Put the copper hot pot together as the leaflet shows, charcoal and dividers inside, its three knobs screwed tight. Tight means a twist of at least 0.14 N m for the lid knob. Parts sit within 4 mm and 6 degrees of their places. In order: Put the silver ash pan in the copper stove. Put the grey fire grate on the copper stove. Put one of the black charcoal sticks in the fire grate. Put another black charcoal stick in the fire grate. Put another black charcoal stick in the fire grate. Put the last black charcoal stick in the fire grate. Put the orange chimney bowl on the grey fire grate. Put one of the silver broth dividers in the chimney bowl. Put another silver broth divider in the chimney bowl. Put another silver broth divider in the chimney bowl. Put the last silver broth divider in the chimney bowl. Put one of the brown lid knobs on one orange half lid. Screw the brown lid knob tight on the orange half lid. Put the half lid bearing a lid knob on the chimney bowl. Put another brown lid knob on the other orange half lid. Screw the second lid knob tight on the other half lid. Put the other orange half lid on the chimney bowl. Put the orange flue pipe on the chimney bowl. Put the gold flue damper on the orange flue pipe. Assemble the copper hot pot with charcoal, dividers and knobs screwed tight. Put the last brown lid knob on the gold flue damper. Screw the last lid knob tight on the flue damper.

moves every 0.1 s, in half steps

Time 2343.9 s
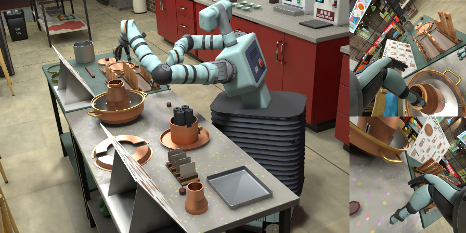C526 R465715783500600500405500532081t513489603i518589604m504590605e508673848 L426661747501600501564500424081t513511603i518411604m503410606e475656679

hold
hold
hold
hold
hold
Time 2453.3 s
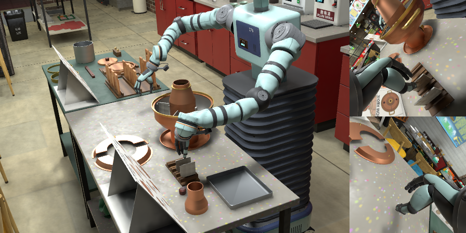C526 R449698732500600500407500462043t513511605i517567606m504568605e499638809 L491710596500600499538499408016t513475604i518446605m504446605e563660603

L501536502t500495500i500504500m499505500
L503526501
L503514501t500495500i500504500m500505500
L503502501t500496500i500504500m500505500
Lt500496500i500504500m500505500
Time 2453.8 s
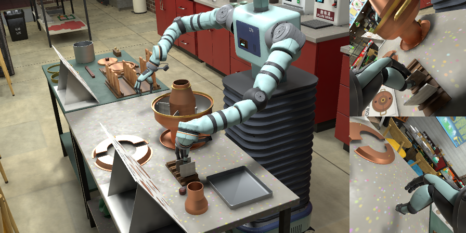C526 R449698732500600500407500462043t513511605i517567606m504568605e499638809 L491717596500600499538499408004t513469605i518451605m503453605e562661605

Lt500496500i500505500m500505500
Li500505500m500501500
Lt500498499i500503500m501501499
Lt501487495i499507497m501505497
Lt503476488i499514492m501509495
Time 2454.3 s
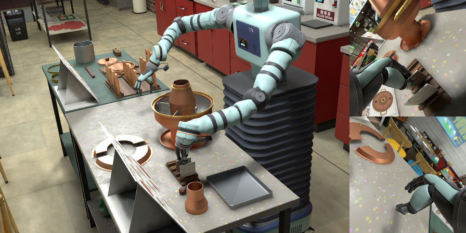C526 R449698732500600500407500462043t513511605i517567606m504568605e499638809 L491717596500600499538499408000t513467605i518456606m504455605e562661605

L503492501t504469483i498518489m501512494
L503470501
L502448503500498500500
L498442511500488500500i499517491
L493440522500476500500m497512493
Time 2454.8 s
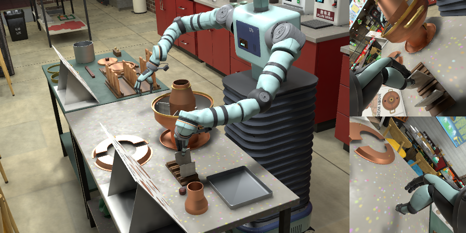C526 R449698732500600500407500462043t513511605i517567606m504568605e499638809 L490707598500600499545499410000t513465604i518457604m507456605e565661602

L488442532500464500500
L483444540500454500500e524516496
L480444545500448500500m502509495
L480444545502448499500i500519490m503507496
L481444544502448499500
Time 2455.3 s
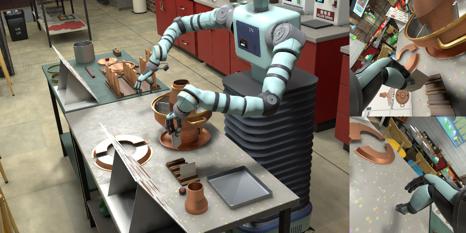C526 R449698732500600500407500462043t513511605i517567606m504568605e499638809 L485693608502600498577497436000t514465604i516456605m503457605e571664600

L480444545501448502500
L478444543501448502500m500509495
L481444544500448500500
L481444544500448500500e466486511
L478442543502448499500e456482517
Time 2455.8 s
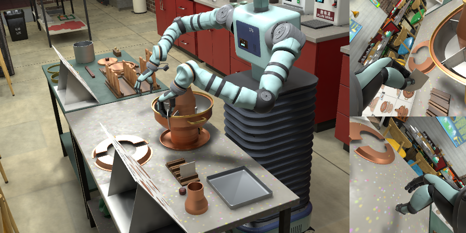C526 R449698732500600500407500462043t513511605i517567606m504568605e499638809 L479677621503600499599497486000t514465604i517455605m503457605e567661600

L480442545502450499500
L481444544500448500500
L481444544500448500500
L480442542502448499500
L480444542502450499500
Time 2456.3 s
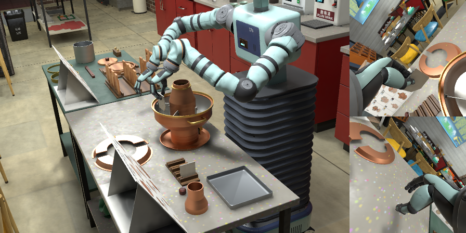C526 R449698732500600500407500462043t513511605i517567606m504568605e499638809 L472662634504600501594496535000t514465604i517455605m503457605e552652607

L482448541500454500500t502472484
L487460531500464500500
L494472521500476500500
L499484510500488500500
L503492501500496500500
